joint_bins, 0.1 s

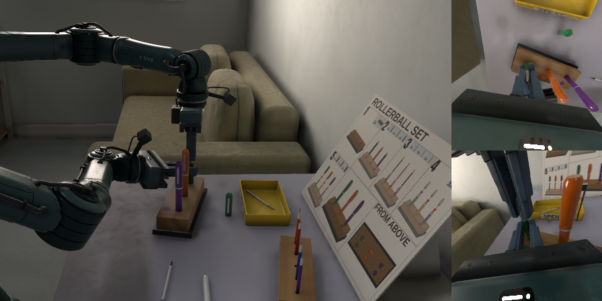R joints 55 -7 -94 73 -25 -72 -85, 550 158 79, 96 18 -19, 19 -98 1, 13. L joints 86 29 -88 75 -93 89 -149, 552 158 119, 0 0 -100, -26 -97 0, 11. Torso joints 327. Base. Camera 353 -808 548, 26 88 -39, 96 -26 5

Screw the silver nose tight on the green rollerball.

128 128 128 128 128 128 128 1 128 128 128 128 128 128 128 0 128 128 128 128
